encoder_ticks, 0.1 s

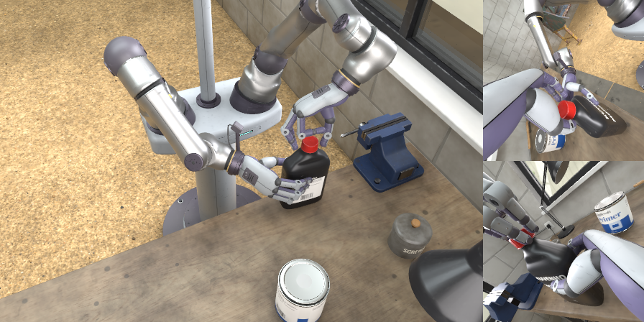R joints -9 35 104 112 34 -71, 540 67 1014, 0 95 -30, 100 0 0, 49, tips 17 18 137, 25 83 138, 5 83 137, -15 83 134. L joints -20 33 52 19 84 -93, 536 81 1121, 29 -10 -95, 29 96 -1, 53, tips 17 -17 137, 26 -86 138, 6 -86 138, -11 -30 88. Camera 1166 -329 1881, -62 24 -75, 35 94 0
1940,2449,3230,3318,2439,1240,49,17,18,137,25,83,138,5,83,137,-15,83,134,1819,2426,2641,2259,3006,986,53,17,-17,137,26,-86,138,6,-86,138,-11,-30,88

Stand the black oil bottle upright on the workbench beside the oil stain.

1939,2448,3229,3318,2438,1241,34,21,61,123,24,60,133,5,67,132,-17,78,133,1809,2443,2560,2256,3065,1015,66,16,-10,137,27,-92,138,5,-92,138,-11,-30,88
